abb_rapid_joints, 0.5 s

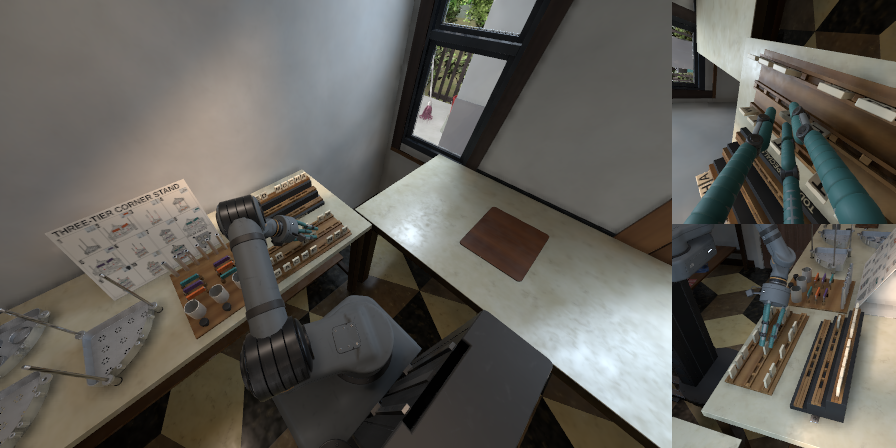R joints -65 83 67 83 -90 53 -26, 522 -199 58, -3 -72 -69, -86 37 -36, 26. Torso joints 773. Base. Camera -1 118 823, 49 -42 -76, -65 -76 0
MoveAbsJ [-65.2,82.8,67.4,83.3,-90.5,53.4,-25.7], vmax, fine, tool0;
g_MoveTo 26.1;
Set_torso [772.9];
Set_base [0.0,0.0,0.0];

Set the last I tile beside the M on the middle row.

MoveAbsJ [-65.3,82.9,67.4,83.3,-90.5,53.3,-25.6], vmax, fine, tool0;
g_MoveTo 9.1;
Set_base [0.1,0.1,0.0];
